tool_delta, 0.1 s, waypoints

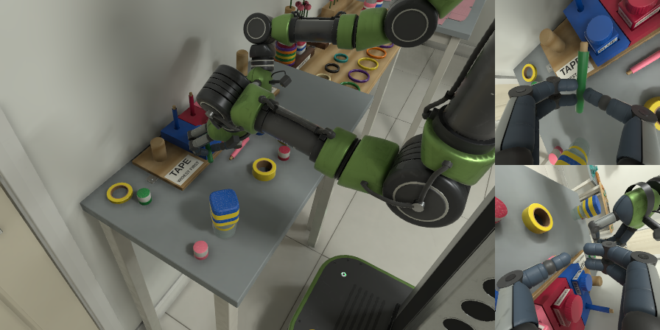R 20 586 705, -26 36 -90, -40 -88 -24, 17, tips 0 -17 129, 12 16 131, -12 16 130. L -76 594 609, -49 83 26, 85 40 35, 5, tips 0 16 128, 12 -8 130, -12 -6 129. Base. Camera 689, 2 72 69, 100 -3 0

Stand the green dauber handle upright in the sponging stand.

R491510525497500502501t500500500m500500500 L504561492500522548495t500493496i500508496m500506496 B500499500
